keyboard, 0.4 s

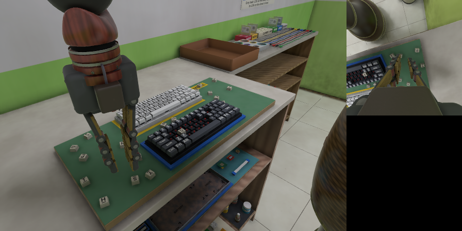R -104 271 278, 1 100 1, -89 1 -46, 22. Camera 364, -2 54 84, 100 3 0

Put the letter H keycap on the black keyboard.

> a30 f20 s36 e4
